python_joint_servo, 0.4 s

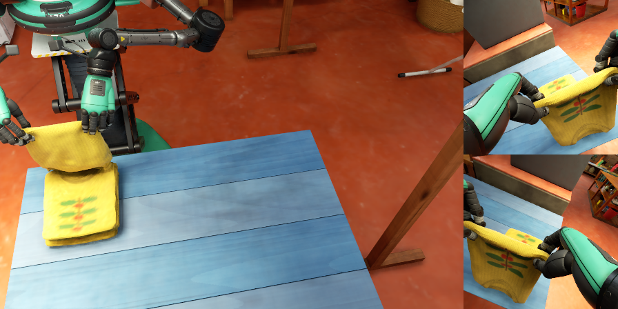R joints 76 52 -67 123 52 -71 76, 497 -71 246, 4 34 -94, 100 0 5, 4, tips 17 40 123, 21 60 125, 4 59 125, -12 54 122, -28 55 109. L joints 63 47 -51 122 48 -78 67, 501 75 248, 4 -32 -95, -100 1 -5, 3, tips 15 -35 125, 20 -53 126, 5 -53 126, -13 -48 122, -28 -49 109. Torso joints 252. Base. Camera 1220 302 988, -60 12 -79, 19 98 1
right.servo_j([1.329, 0.914, -1.161, 2.152, 0.913, -1.246, 1.324])
right.gripper.move(0.004)
right.move_thumb(0.017, 0.040, 0.123)
right.move_index(0.021, 0.060, 0.125)
right.move_middle(0.004, 0.059, 0.125)
right.move_ring(-0.012, 0.054, 0.122)
right.move_little(-0.028, 0.055, 0.109)
left.servo_j([1.093, 0.821, -0.891, 2.136, 0.846, -1.369, 1.177])
left.gripper.move(0.003)
left.move_thumb(0.015, -0.035, 0.125)
left.move_index(0.020, -0.053, 0.126)
left.move_middle(0.005, -0.053, 0.126)
left.move_ring(-0.013, -0.048, 0.122)
left.move_little(-0.028, -0.049, 0.109)
torso.move(0.252)
base.move(0.000, 0.000, 0.000)

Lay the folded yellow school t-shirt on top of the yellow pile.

right.servo_j([1.321, 0.891, -1.167, 2.100, 0.918, -1.234, 1.306])
right.gripper.move(0.000)
right.move_thumb(0.018, 0.056, 0.117)
right.move_index(0.021, 0.049, 0.122)
right.move_middle(0.004, 0.054, 0.123)
left.servo_j([1.093, 0.798, -0.900, 2.085, 0.847, -1.354, 1.153])
left.gripper.move(0.000)
left.move_thumb(0.017, -0.060, 0.116)
left.move_index(0.020, -0.040, 0.121)
left.move_middle(0.005, -0.044, 0.122)
left.move_ring(-0.013, -0.047, 0.122)
